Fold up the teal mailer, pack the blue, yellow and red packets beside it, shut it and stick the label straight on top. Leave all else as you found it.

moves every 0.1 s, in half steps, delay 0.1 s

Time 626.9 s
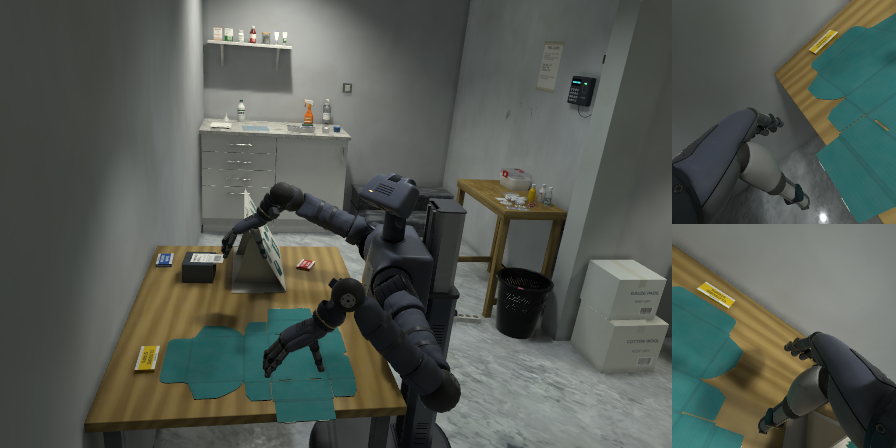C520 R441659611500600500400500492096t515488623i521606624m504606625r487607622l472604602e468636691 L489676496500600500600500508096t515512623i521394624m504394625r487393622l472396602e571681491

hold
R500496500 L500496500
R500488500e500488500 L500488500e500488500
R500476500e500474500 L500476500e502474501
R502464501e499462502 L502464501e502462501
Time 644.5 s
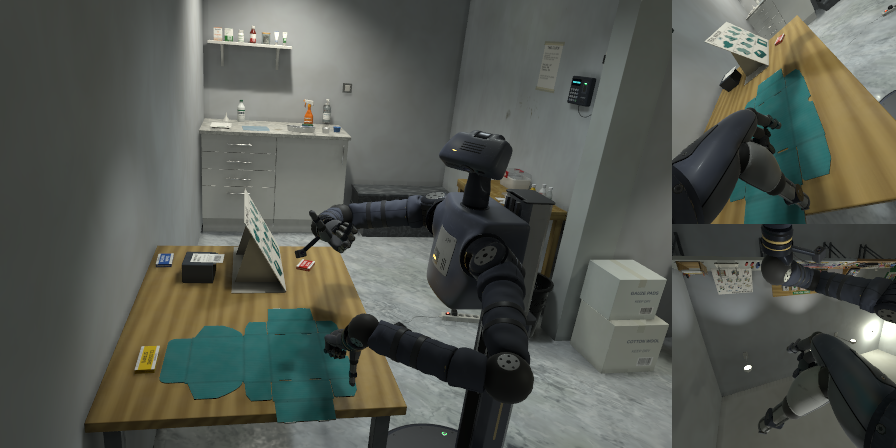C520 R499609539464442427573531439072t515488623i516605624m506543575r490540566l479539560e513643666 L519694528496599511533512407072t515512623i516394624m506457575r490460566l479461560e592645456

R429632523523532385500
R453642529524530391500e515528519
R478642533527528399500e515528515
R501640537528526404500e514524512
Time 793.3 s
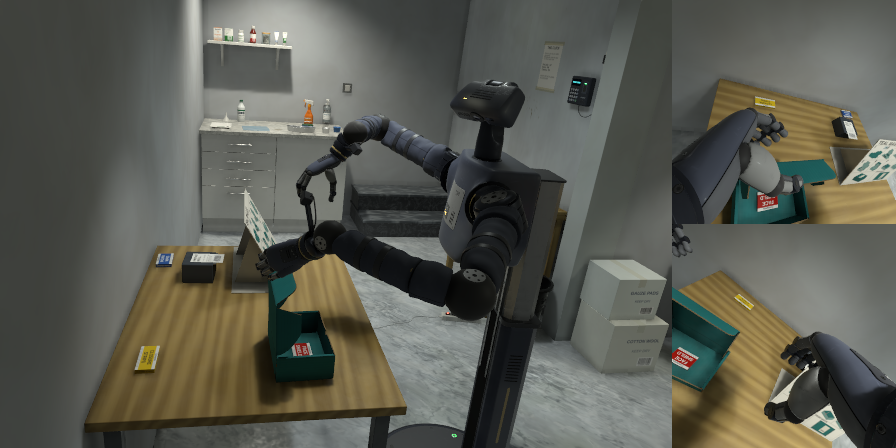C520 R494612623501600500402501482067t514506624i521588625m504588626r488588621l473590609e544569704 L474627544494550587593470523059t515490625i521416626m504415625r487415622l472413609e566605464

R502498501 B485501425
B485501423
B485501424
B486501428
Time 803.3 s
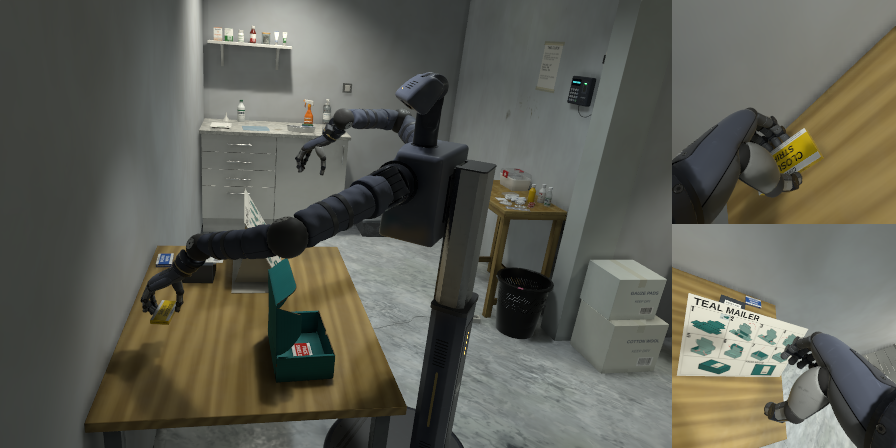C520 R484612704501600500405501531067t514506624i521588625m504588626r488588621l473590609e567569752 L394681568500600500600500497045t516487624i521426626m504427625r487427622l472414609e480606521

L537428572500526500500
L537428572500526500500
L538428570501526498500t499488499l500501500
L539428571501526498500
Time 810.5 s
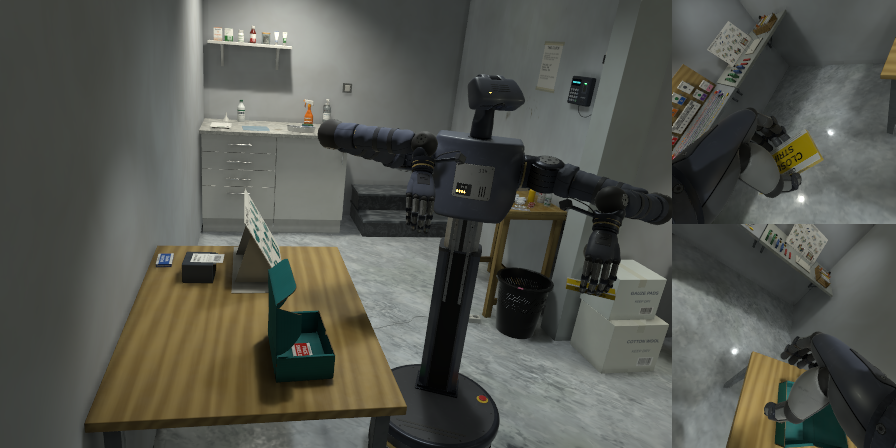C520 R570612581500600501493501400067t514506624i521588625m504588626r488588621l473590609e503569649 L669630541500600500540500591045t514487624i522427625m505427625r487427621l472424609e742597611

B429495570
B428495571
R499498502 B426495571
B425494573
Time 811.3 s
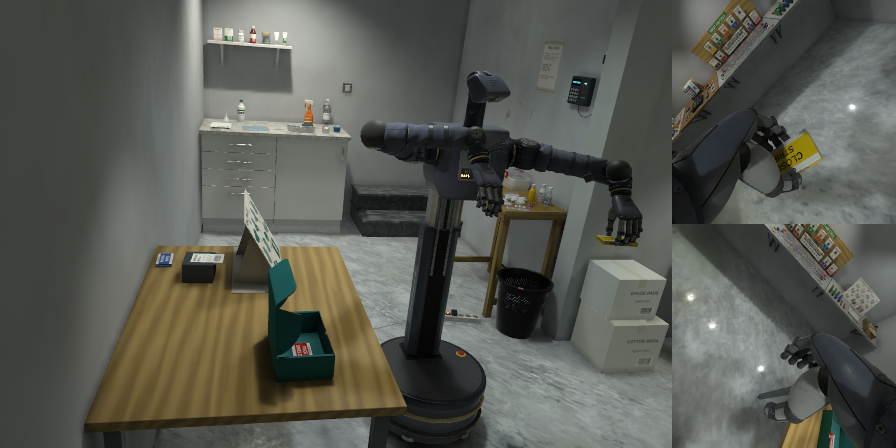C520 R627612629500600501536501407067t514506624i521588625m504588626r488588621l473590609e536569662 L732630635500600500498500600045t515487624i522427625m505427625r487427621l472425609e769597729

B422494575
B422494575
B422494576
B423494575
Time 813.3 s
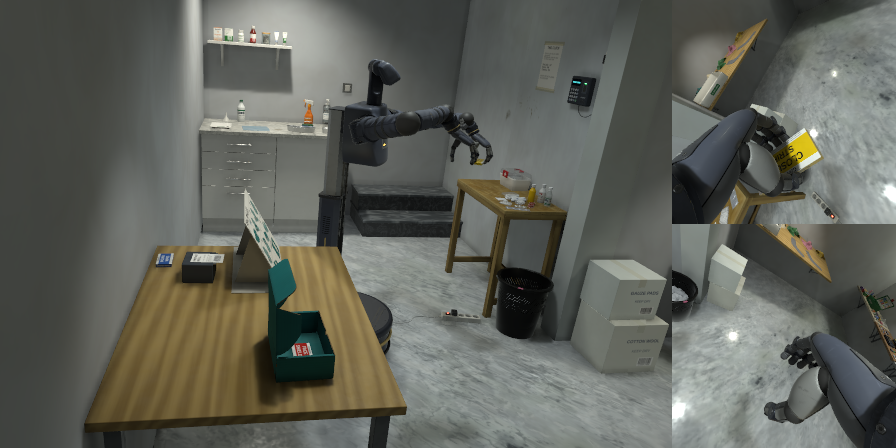C520 R643612803499600500599501487067t514506624i521588625m504588626r488588621l473590609e572569740 L689630898500600500411500546045t516487625i521427625m505427625r487427621l472426609e624597976

B449498546
R499500497 B452498543
L500500496 B454498542
B457499539
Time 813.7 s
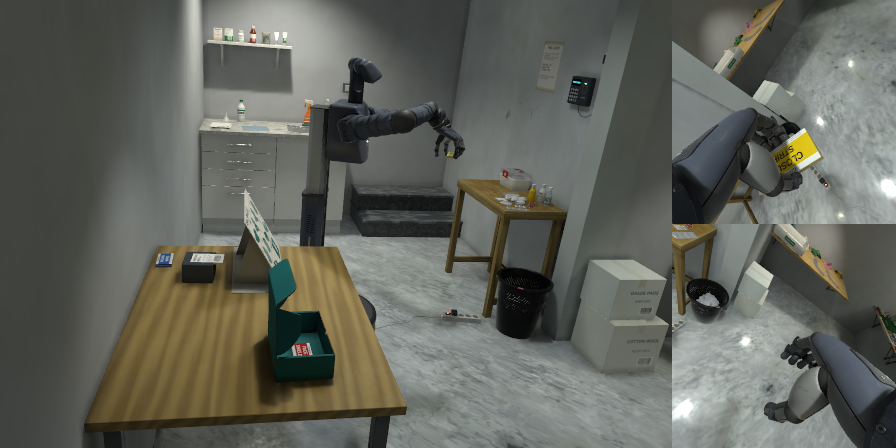C520 R630612826500600500600500502067t514506624i521588625m504588626r488588621l473590609e569569752 L661630927500600500405500532045t516487625i521427625m505427625r487427621l472426609e585597994

B460499535
B463499533
L503500499 B466499532
L503500499 B470500528
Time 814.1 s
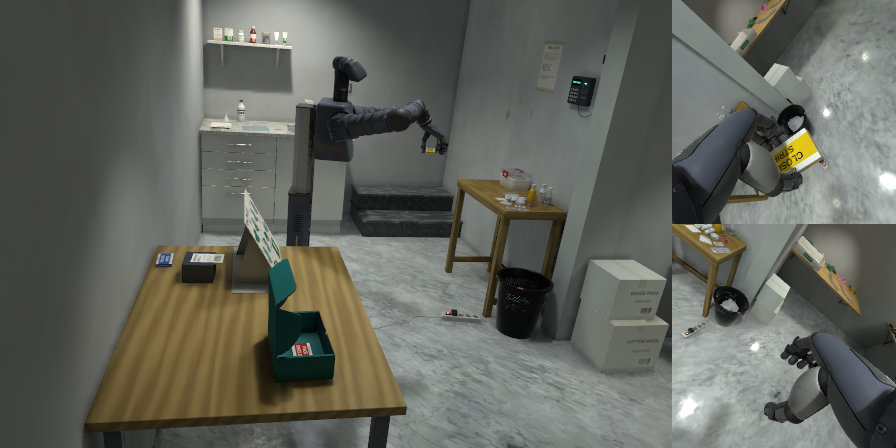C520 R618612842500600500599500515067t514506624i521588625m504588626r488588621l473590609e566569762 L636630946500600500402500520045t516487625i521427625m505427625r487427621l472426609e552597999

B473500524
B476500522
R502502496 B479500520
B482500517
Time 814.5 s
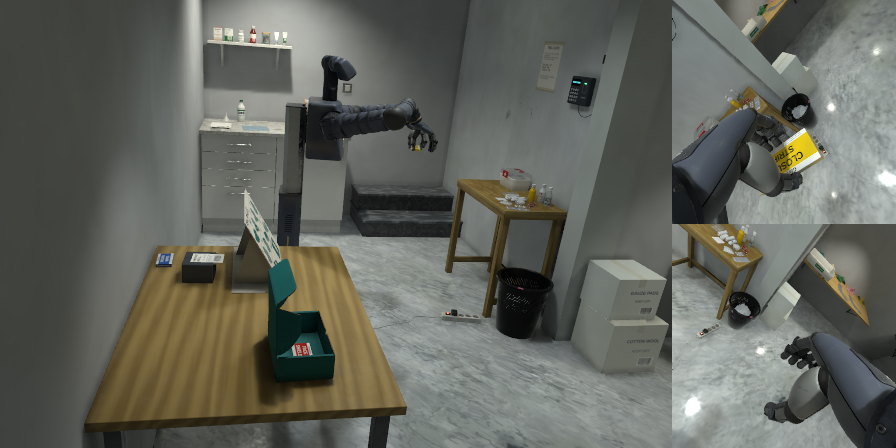C520 R608612852500600500597500522067t514506624i521588625m504588626r488588621l473590609e562569768 L618630957500600500401500512045t516487625i521427625m505427625r487427621l472426609e530597999

R501500498 L501500498 B486500515
B490500512
L504500497 B493500509
Lt498488499i500506499m499504499l500501500
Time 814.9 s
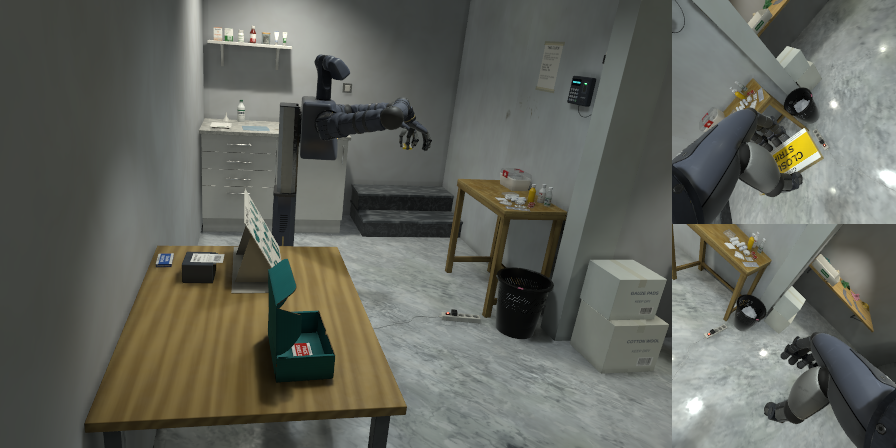C520 R602612856500600500596500526067t514506624i521588625m504588626r488588621l473590609e560569770 L608630962500600500400500508045t516487625i521427625m505427625r487427621l472426609e518597999

B499500501
B500500494
B500500486
B500500478
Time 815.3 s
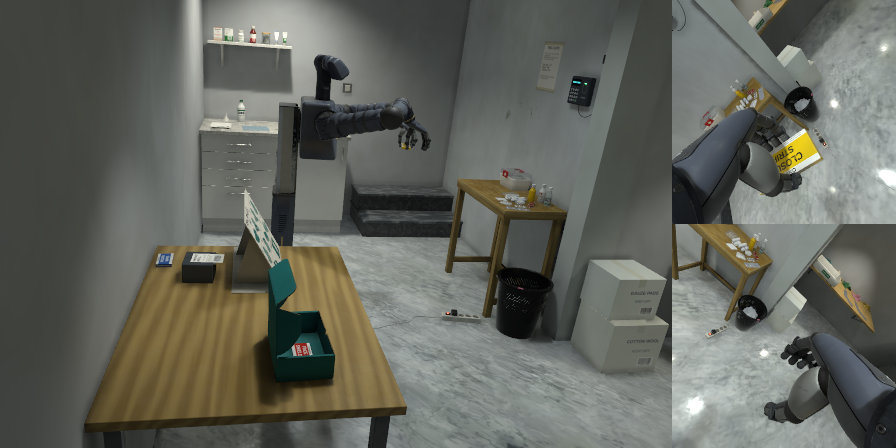C520 R602612856499600500596501526067t514506624i521588625m504588626r488588621l473590609e559569770 L607630962500600500400500508045t515487625i521427625m504427625r487427621l472427609e517597999

R499500497 B500500470
L500500496500502500500 B500500463
R499500497 Lt501488498l500501500 B500500456
R499500497 L501500498 B500500450
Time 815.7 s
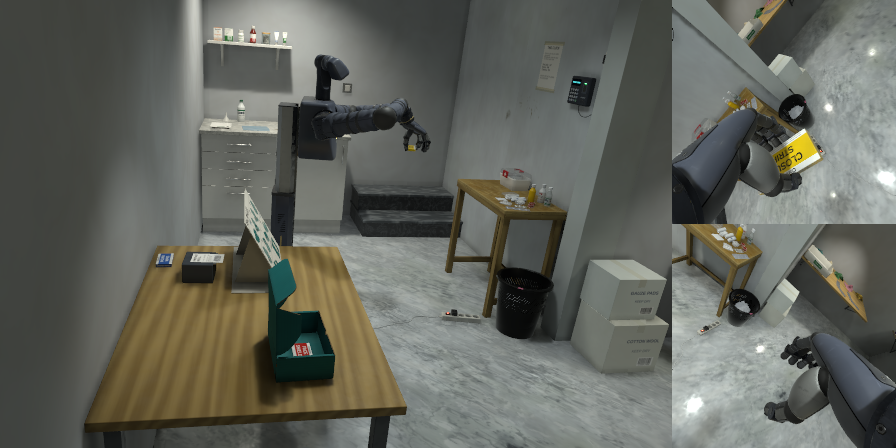C520 R600612846499600500598501518067t514506624i521588625m504588626r488588621l473590609e550569763 L614630950500600500401500517045t515487625i521427625m504427625r487427621l472427609e529597999

R499500497 B500500443
B500500437
L499498497 B500500433
B500500428
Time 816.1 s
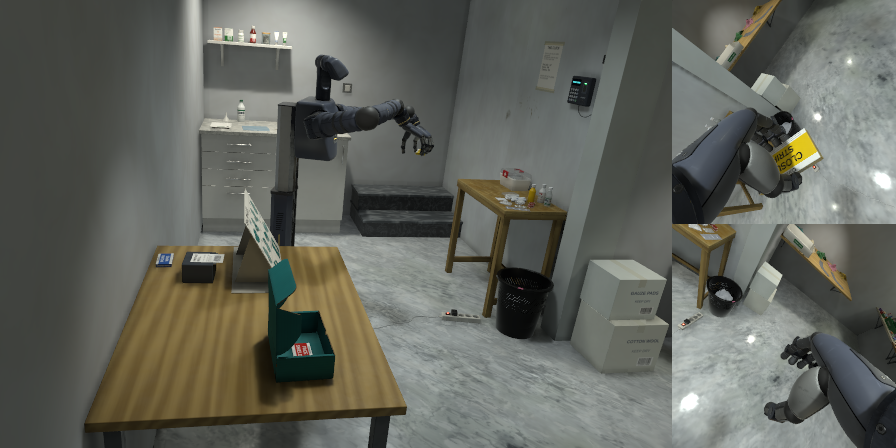C520 R593612825499600500600501502067t514506624i521588625m504588626r488588621l473590609e531569752 L625630926500600500406500533045t515487624i521427625m504427625r487427621l472428609e549597994

B499500424
R498500499 B499500421
L498498499 B500500419
B500500416
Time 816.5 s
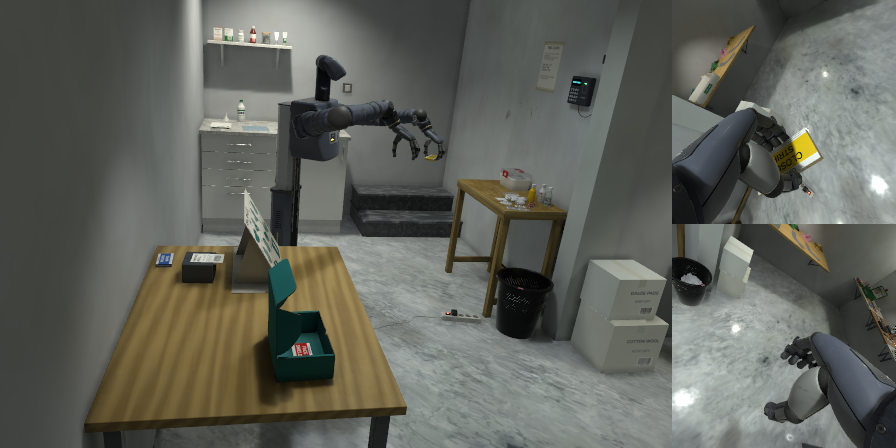C520 R579612800499600500598501480067t514506624i521588625m504588626r488588621l473590609e502569743 L632630892500600500415500553045t515487624i521427625m504427625r487427621l472428609e574597974

B500500414
B500500414
B500500414
B499500415
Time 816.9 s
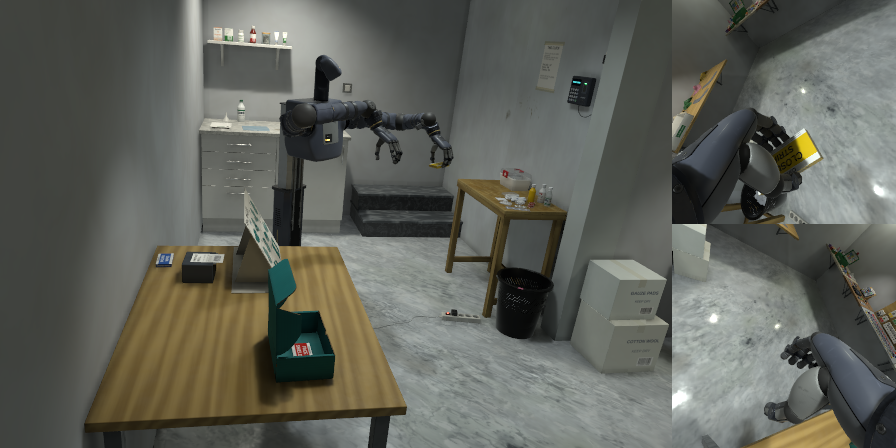C520 R557612776500600500590501456067t514506624i521588625m504588626r488588621l473590609e469569740 L632630851500600500431500573045t515487624i521427625m504427625r487427621l472428609e596597946

B499500416
B500500418
B500500421
B500500424
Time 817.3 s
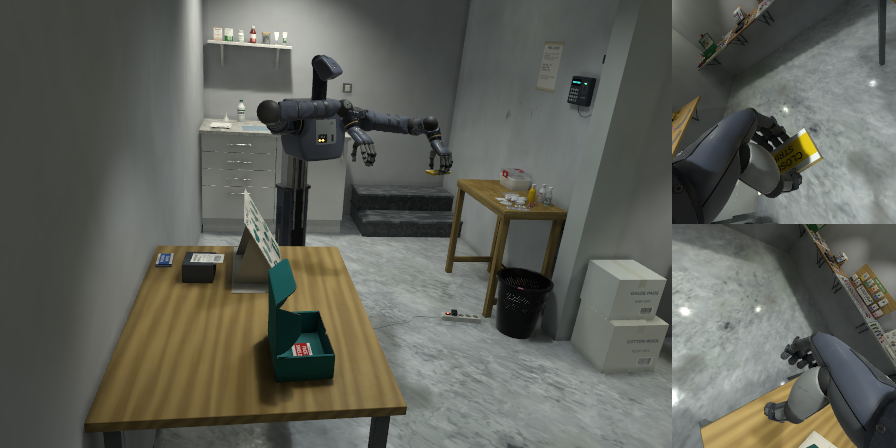C520 R530612759500600501576501435067t514506624i521588625m504588626r488588621l473590609e436569746 L621630813500600500451500587045t515487624i521427625m504427625r487427621l472428609e610597914

B500500428
B500500433
B499500439
B499500444
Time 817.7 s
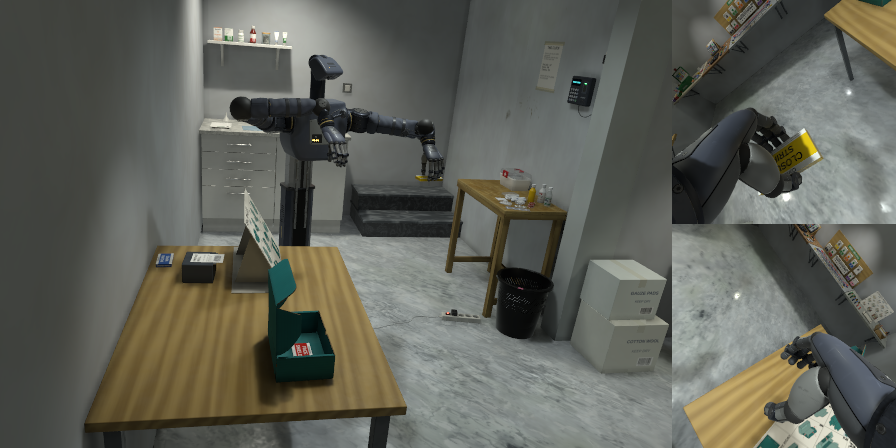C520 R504612749500600501560501420067t514506624i521588625m504588626r488588621l473590609e409569757 L605630783500600500471500596045t515487624i521427625m504427625r487427621l472428609e615597884

L501500503 B500500450
B500500456
R503500499 B500500463
L502500501 B500500470
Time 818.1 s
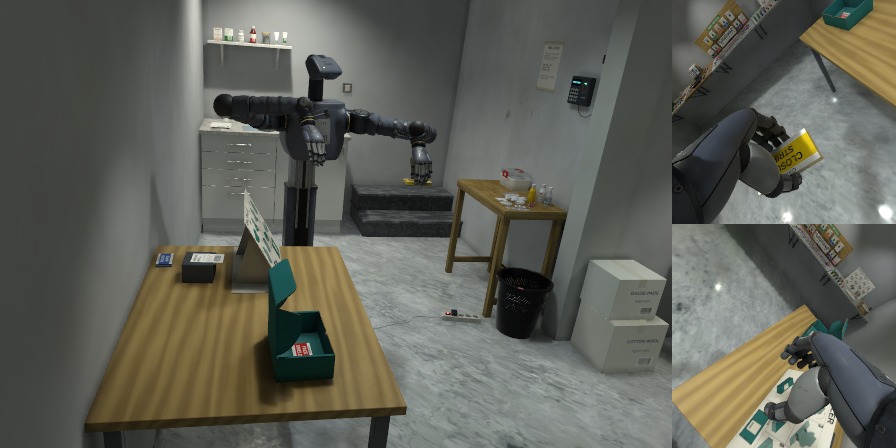C520 R485612746500600501548500412067t514506624i521588625m504588626r488588621l473590609e392569768 L589630765500600500486500599045t515487624i521427625m504427625r487427621l472428609e615597863

B500500478
L503500504 B500500486
R504500502 B500500493
hold
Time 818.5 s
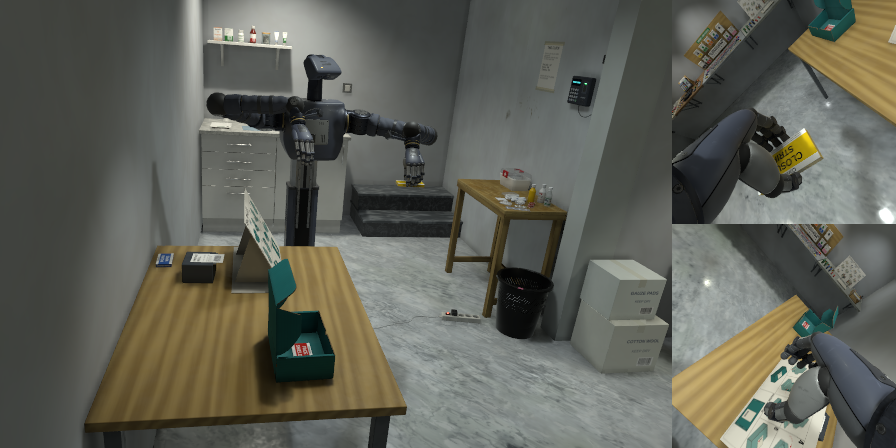C520 R476612746500600501541501409067t514506624i521588625m504588626r488588621l473590609e385569774 L581630757500600500493500600045t515487624i521427625m504427625r487427621l472428609e614597853

L502500501
Lt499488499m501505498l500501500
hold
hold
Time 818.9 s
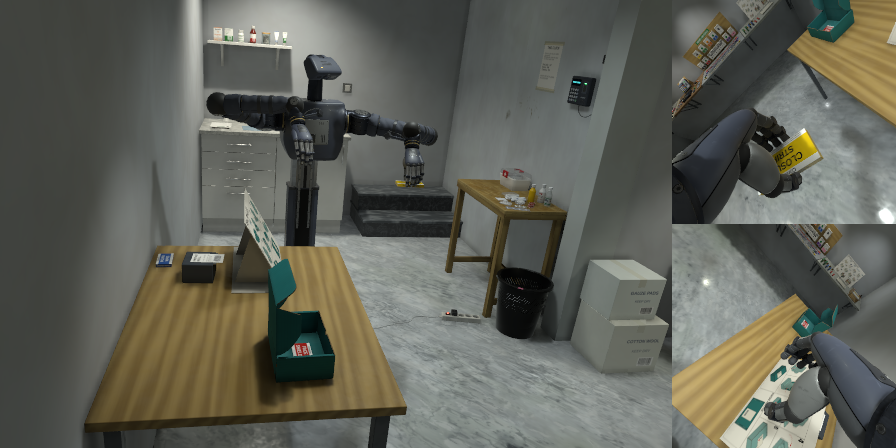C520 R476612746500600501541501409067t514506624i521588625m504588626r488588621l473590609e385569775 L581630757500600500494500600045t515487624i521427625m504427625r487427621l472428609e614597853

R461516488498502504500t501495500i500505500m500505500r500505500l500505498
R422530477498504508500t501487500i500513500m500514500r500512500l499511495
R400538471498504508500t500480498i500519498m500521498r500518499l499517491
R400538471498504508500t500480495i500519495m500520496r500518496l500513493
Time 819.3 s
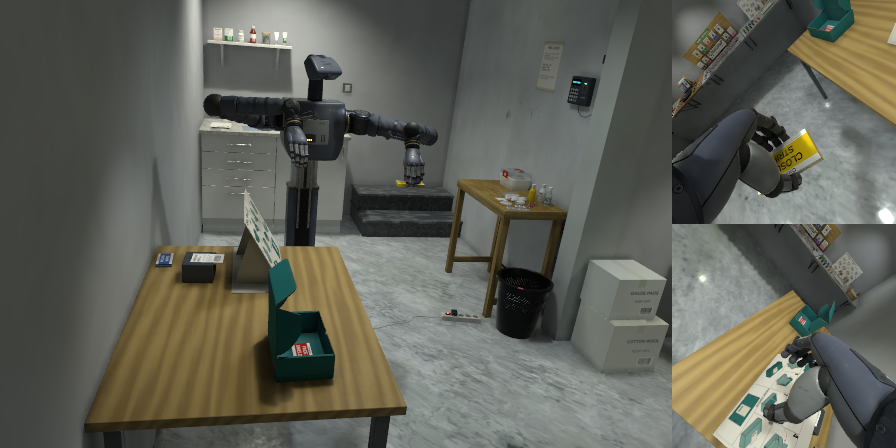C520 R468615743497600500539501408077t515501624i521593626m504593626r488593622l473595607e379572777 L582630757500600500494500600045t515487624i521427625m504427624r487427621l472429609e614597853

R402542471497504510500r500514496l500509494e440528545
R407540471497504510500l500505496e442524549
R409540472497504510500r500504499e450524548
R408542473497504510500e454524548
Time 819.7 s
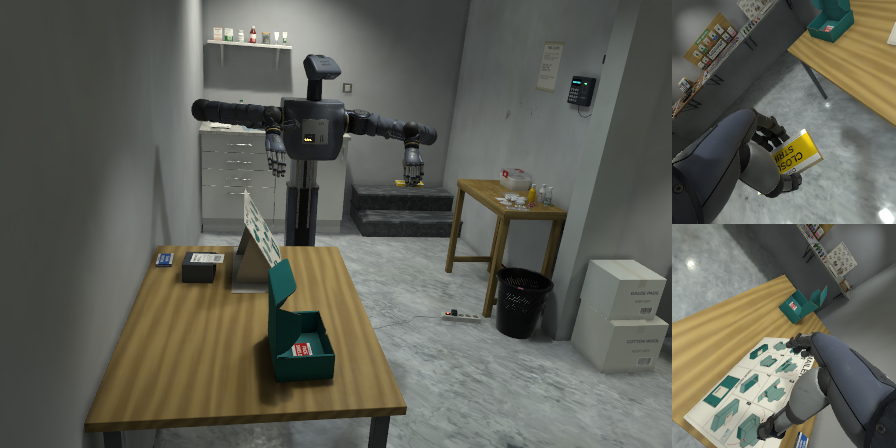C520 R447624737491600498537501407096t515482620i521612621m504613622r487612618l472609599e365578787 L581630757500600500494500600045t515487624i521427625m504427624r487427621l472429609e614597853

R406544473495504509500l500501500
R407544471495504509500
R407544471497504510500
R409546472497504510500 Lt501487499m500504499l500501500
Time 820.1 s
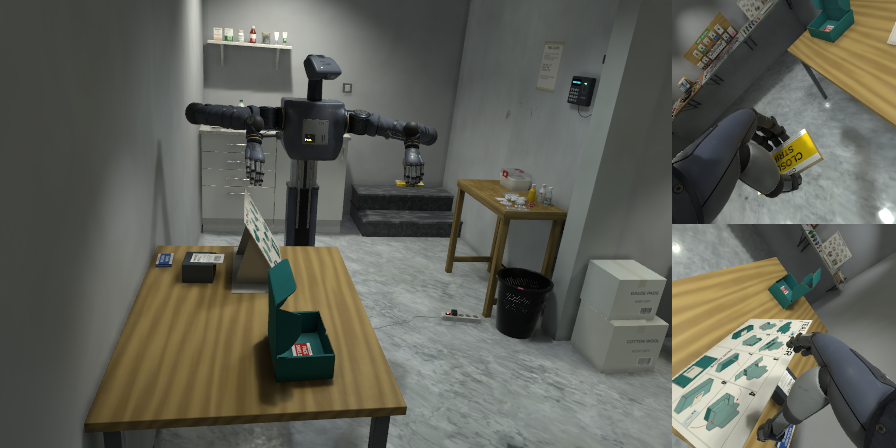C520 R427633731484599496534501406096t515481619i521612621m504613622r487614618l472611597e356584797 L581630757500600500494500600045t515487624i521427625m504427624r487427621l472429609e614597853

R410548473497504510500
R410548473497504510500
R410550473497504510500
R409550472495504509500
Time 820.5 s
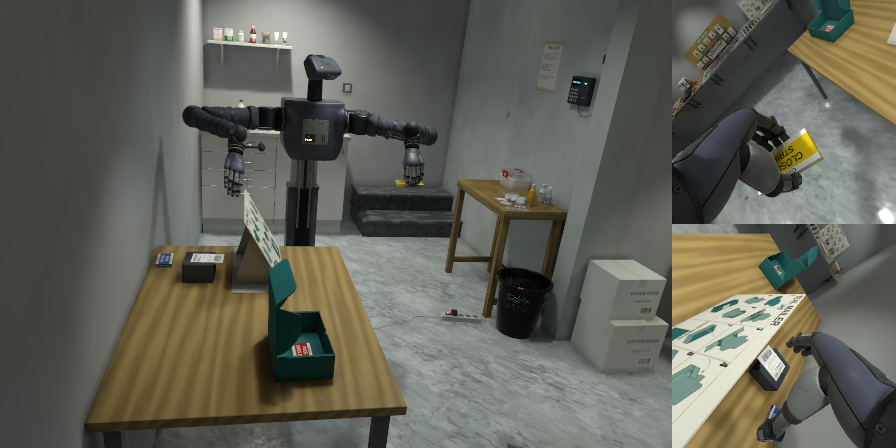C520 R407643725477597495531502405096t515481619i521612621m504613622r487614618l472611598e351588805 L581630757500600500494500600045t515487624i521427625m504427625r487427621l472430609e614597853

R410552473495504509500
R412554474495504509500
R414556475497504510500
R416558475497504510500
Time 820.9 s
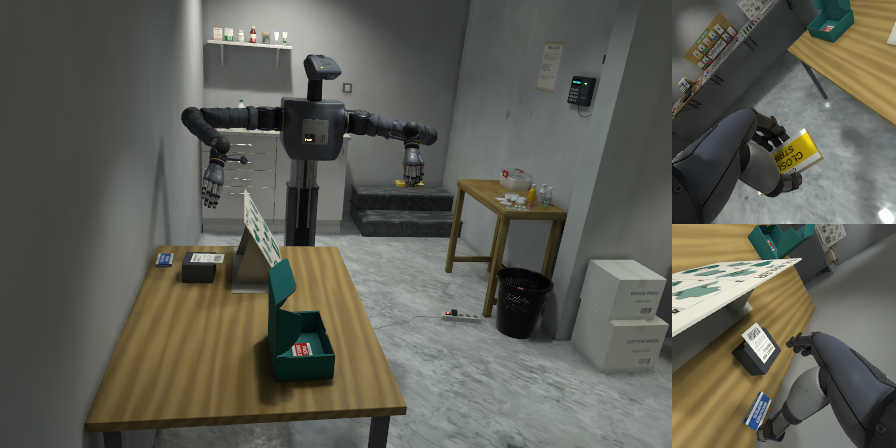C520 R388654719471595493528501404096t515481619i521612621m504613622r487614618l472611598e349590810 L581630757500600500494500600045t515487624i521427625m504427625r487427621l472430609e614597853

R417560474497504510500
R418562475495504509500e506504485
R423566475495504509500e509504480
R426570477495504509500e514510474
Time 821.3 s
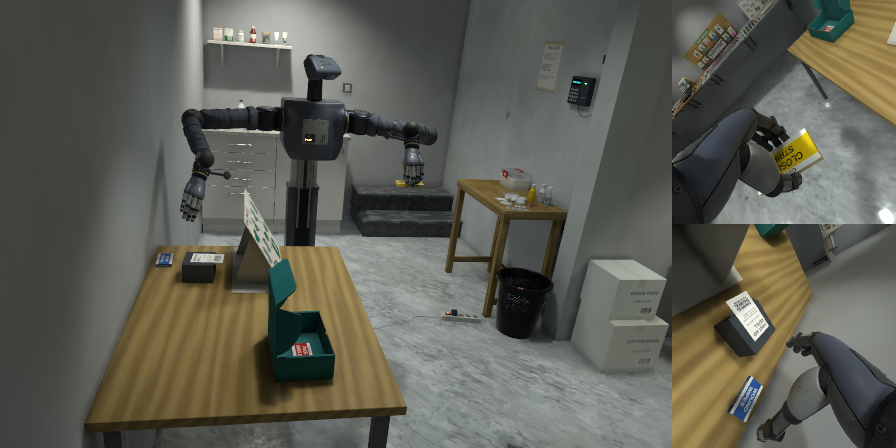C520 R370667713464593492525502403096t515481619i521612621m504613622r487614618l472611598e350592808 L581630757500600500494500600045t515487624i521427625m504427625r487427621l472430609e614597853

R432578479497504510500
R437584482497504510500
R451592485495504509500
R465590488495504509500
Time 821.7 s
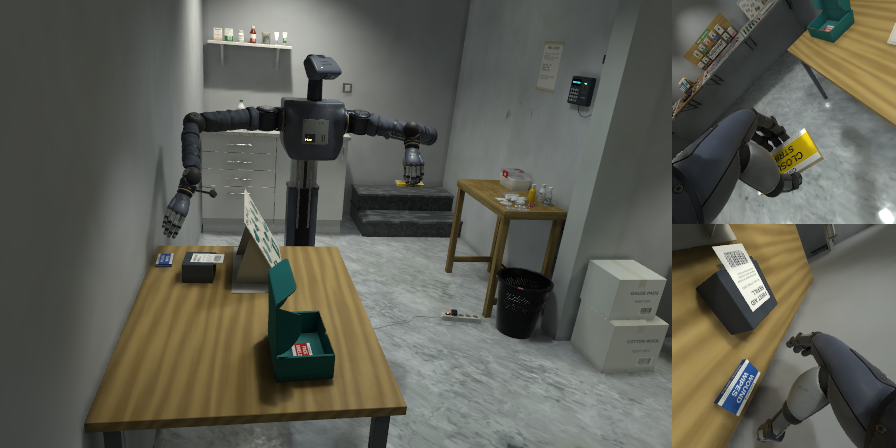C520 R354683708458590491522501403096t515481619i521612621m504613622r487614618l472611598e353596802 L581630757500600500494500600045t515487624i521427625m504427625r487427621l472430609e614597853

R483558493
R496520498
hold
R502498501
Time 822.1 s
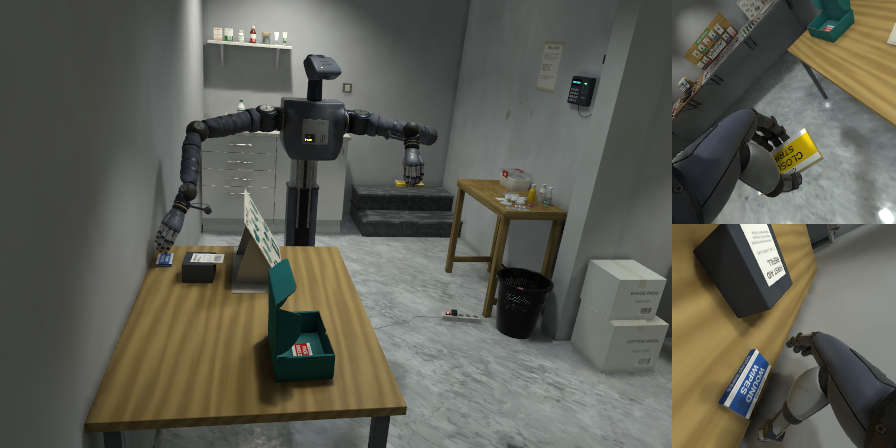C520 R349696707454588490521500402096t515481619i521612621m504613622r487614618l472611598e358602796 L581630757500600500494500600045t515487624i521427625m504427625r487427621l472430609e614597853

R500506500
R496538500
R492570502
R494572503
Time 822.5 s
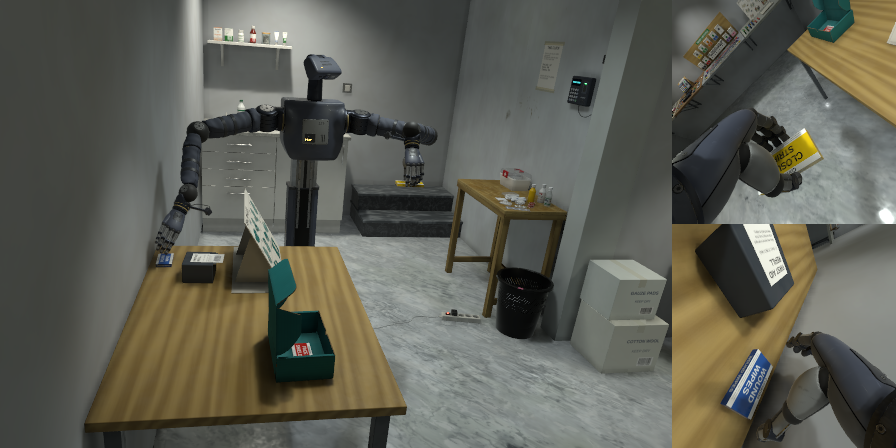C520 R349699707454588490521500402096t515481619i521612621m504613622r487614618l472611598e359604795 L581630757500600500494500600045t515487624i521427625m504427625r487427621l472430609e614597853

R497552501
R500526500
hold
hold
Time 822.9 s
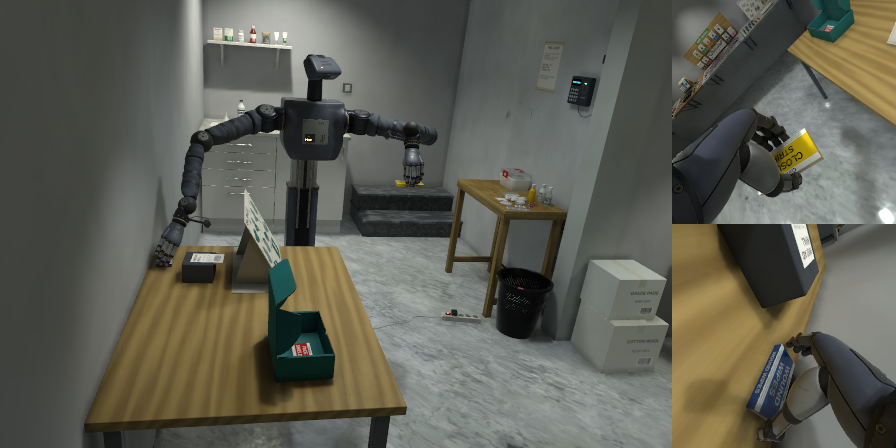C520 R348711707454588490521500402096t515481619i521612621m504613622r487614618l472611598e363612793 L581630757500600500494500600045t515487624i521427625m504427625r487427621l472430609e614597853

hold
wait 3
R497498501
hold
hold
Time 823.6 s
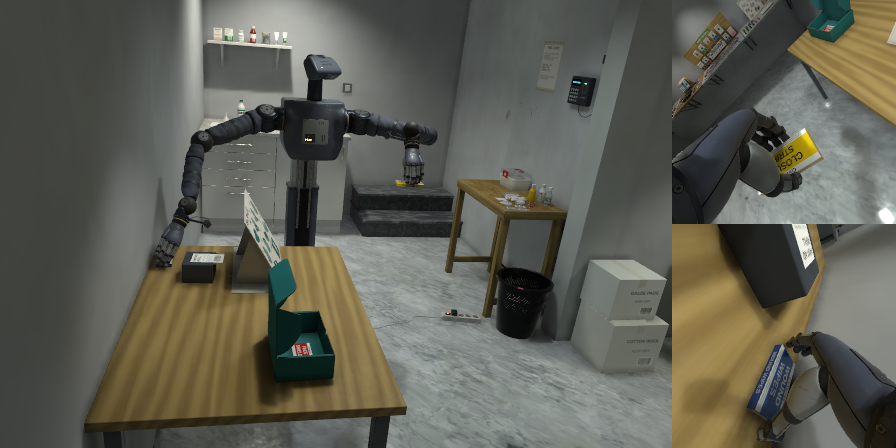C520 R348711707454588490521500402096t515481619i521612621m504613622r487614618l472611598e363612793 L581630757500600500494500600045t515487624i521427625m504427625r487427621l472430609e614597853

hold
R502502501t500506503i500494503m500495503r500495503l500491506
R502506501
Ri500494503m500495503r500495503
Rt500504502i500496502m500494501r500495502l500497502
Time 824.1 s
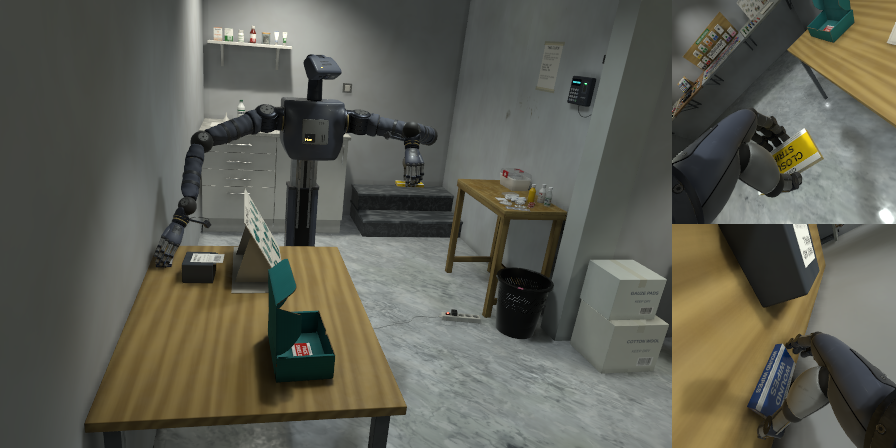C520 R348711707454588490521500402096t515485621i521608623m504610624r487610620l472604602e363613793 L581630757500600500494500600045t515487624i521427625m504427625r487427621l472430609e614597853

Rt500504502i500497502m500494501r500495501l500496502
R500498500i500497501r500495500
R500486500t500499500i500501500m500495500r500495500
R500468500i500502499m500495500r500495500
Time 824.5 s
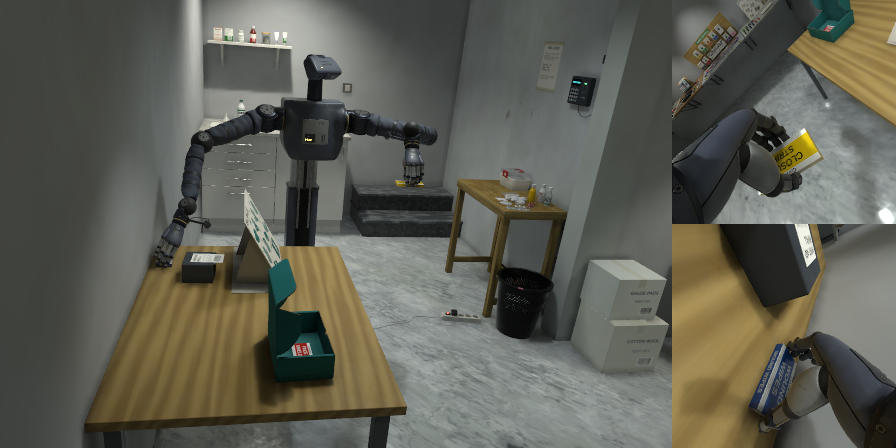C520 R348711707454588490521500402096t515488623i521604625m504603625r488604622l472599605e363613793 L581630757500600500494500600045t515487624i521427625m504427625r487427621l472430609e614597853

R498444499r500494500l500503498e479454509
R499424502500498500500m500495500r500495500e473442513
R508410506500490500500m500495500r500495500l500507496
R518402514502482501500m500495500r500494500l500506496
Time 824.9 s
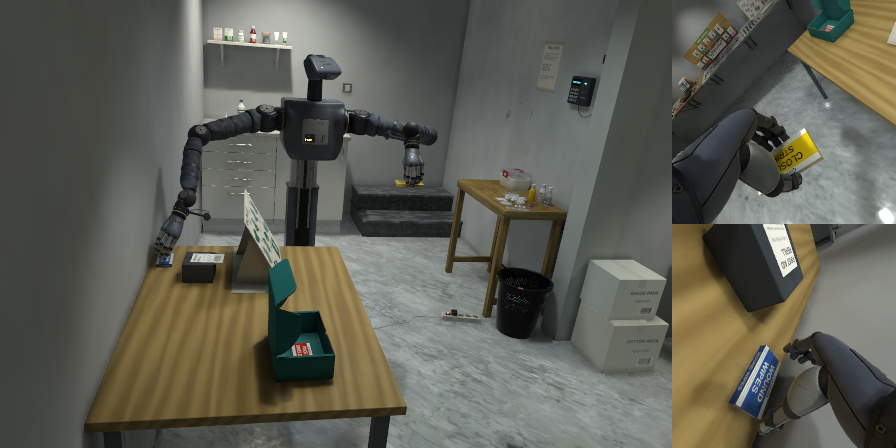C520 R348700707454588490521500402096t515487623i521602625m504598625r488597621l472600604e359604795 L581630757500600500494500600045t515487624i521427625m504427625r487427621l472430609e614597853

R530402520502478501500m500495500r500494500l500505497
R540406526500478500500m500495500r500495500
R552414530500478500500m500495500r500494500
R559418534500478500500m500495500r500495500
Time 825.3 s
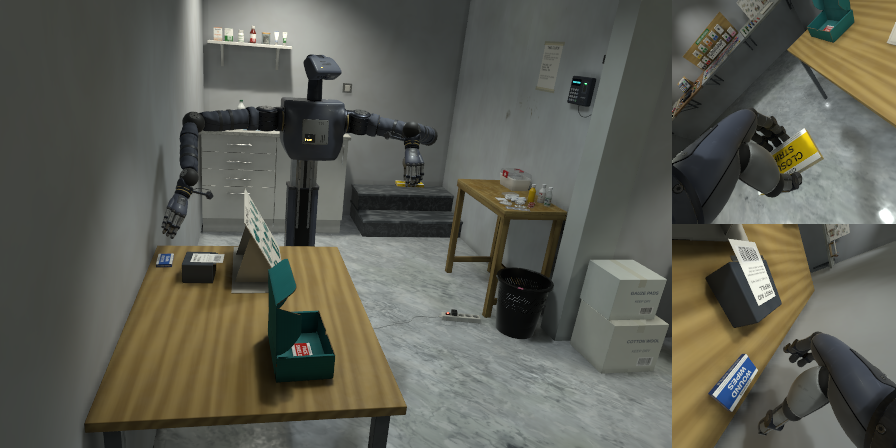C520 R354680711456588483535500406095t515487623i521602625m504591625r488591621l472607600e351594806 L581630757500600500494500600045t515487624i521427625m504427625r487427621l472430609e614597853

R566424538501478498500m500495500r500495500
R569428541501478498500m500495500r500495500
R571432540500478500500m500495500r500495500
R573434541500478500500m500495500r500495500
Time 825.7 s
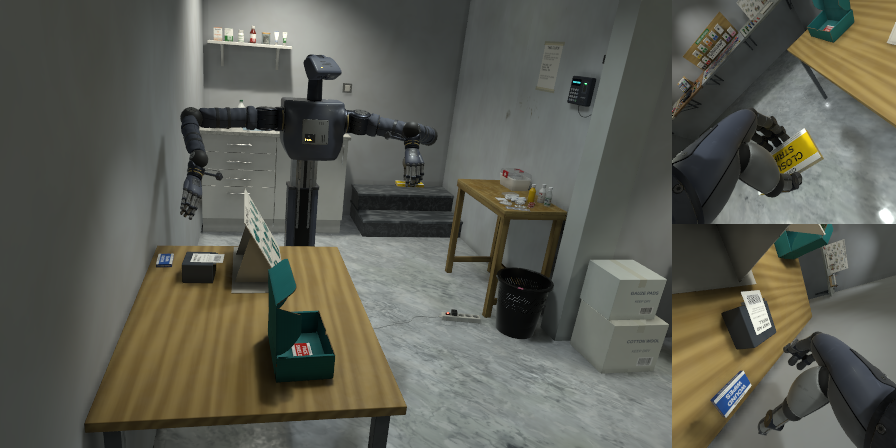C520 R368663718459588476550500413092t515487623i521602625m504585625r488584621l472607600e345592819 L581630757500600500494500600045t515487624i521427625m504427625r487427621l472430609e614597853

R575438542502478501500m500495500r500495500
R576442545502478501500m500495500r500495500
R578446544501478498500m500495500r500495500
R578446544501478498500m500495500r500495500
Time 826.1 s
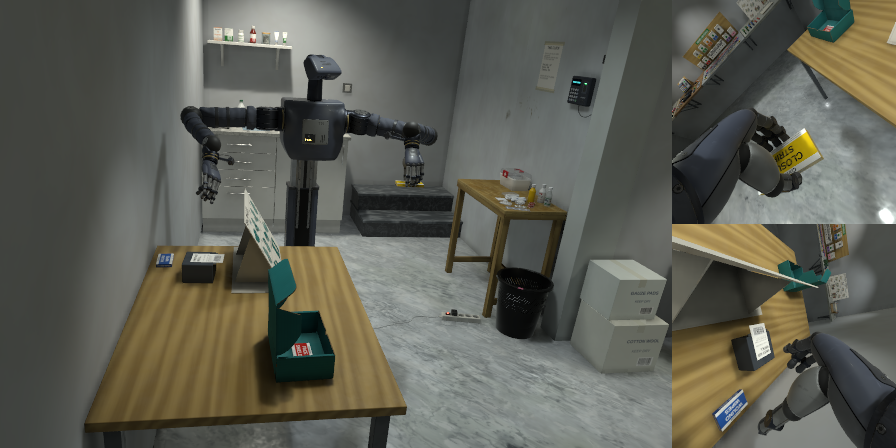C520 R384650727463588470564500423089t515487623i521602625m504579625r488578621l472607600e343592826 L581630757500600500494500600045t515487624i521427625m504427625r487427621l472430609e614597853

R580448545500478500500m500495500r500495500
R579450547500478500500m500495500r500495500
R581452548501480498500m500495500r500495500
R584454547501478498500m500495500r500495500
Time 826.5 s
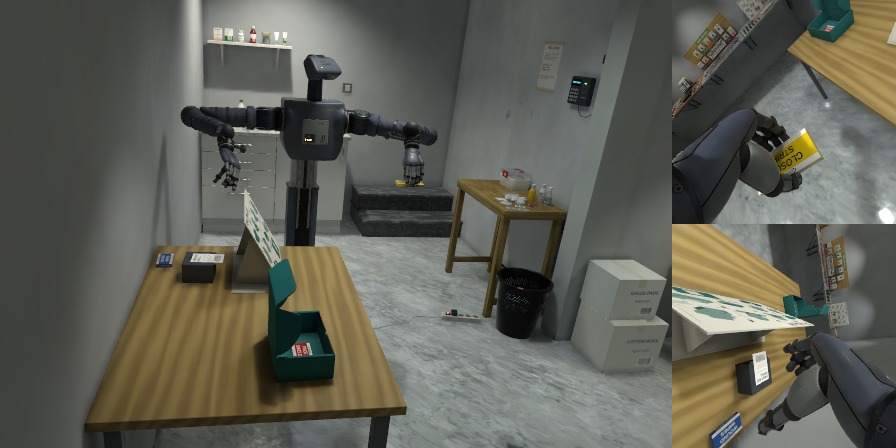C520 R401639737469588464575500434086t515487623i521602625m504573625r488572621l472607600e343591827 L581630757500600500494500600045t515487624i521427625m504427625r487427621l472430609e614597853

R584456547500478500500m500495500r500495500 Lt499488499r501502499
R578460544502480501500m500495500r500495500
R548474528503488499500m500495500r500495500
Rm500495500r500495500
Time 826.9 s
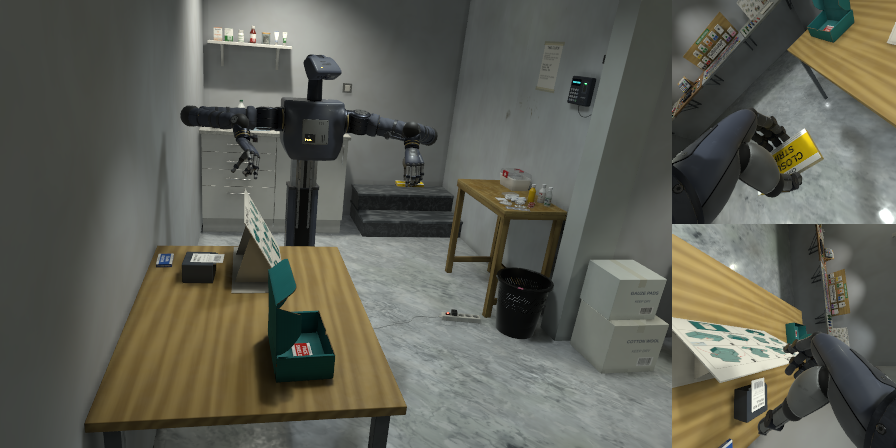C520 R419629747474588460585500447083t515487623i521602625m504567625r488566621l472607600e344590823 L581630757500600500494500600045t515487625i521427625m504427625r488427621l472430609e614597853

R500500500m500495500r500495500 Lr500501500
Rm500495500r500495500
Rm500495500r500495500
Rm500494499r500495500
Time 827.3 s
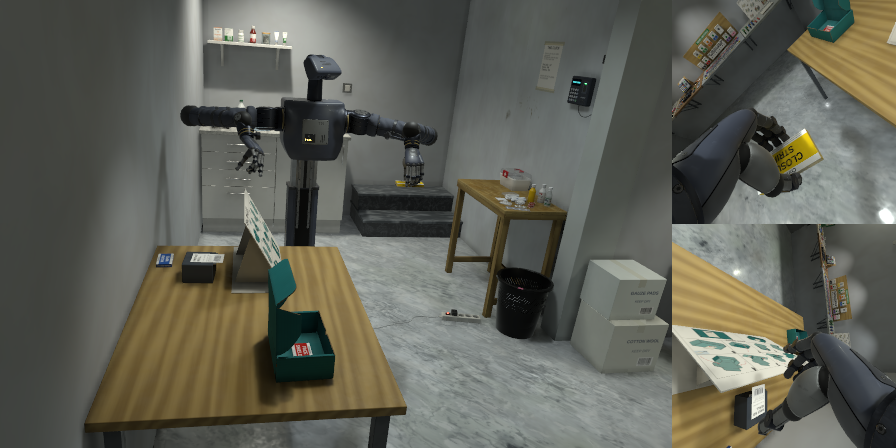C520 R421628748476588460586500448080t515487623i521602625m504561626r488560621l472607600e345590821 L581630757500600500494500600045t515487625i521427625m504427625r488427621l472430609e614597853

Rm500494499r500495500
Rm500495500r500495500
Rm500496500r500496500
Rt500502501i500501500m500501500r499508501
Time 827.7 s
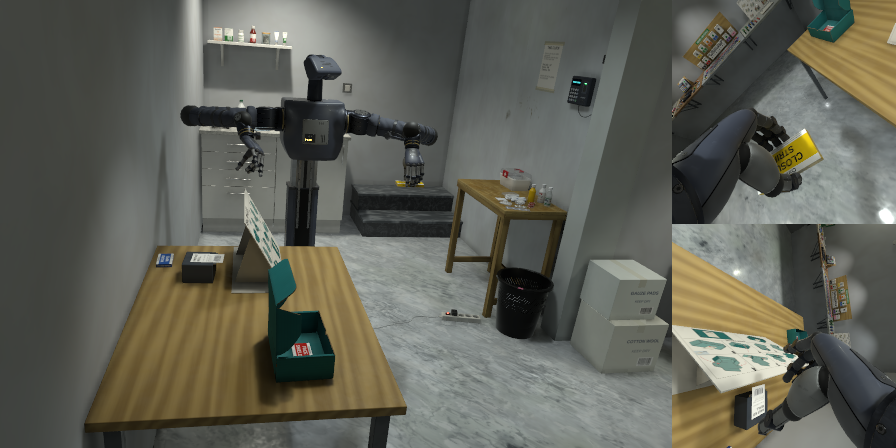C520 R421628748476588460586500448076t515487623i521602625m504554625r488554622l472607600e345590821 L581630757500600500494500600045t515487625i521427625m504427625r488427621l472430609e614597853

Rt500507502i500498500m500500499r500521500
Rt500505501i500497500m500498500r500502500l500496503 Lt501487499
Rt500505501i500495500r500493499
Rt500506500i500496500r500493499
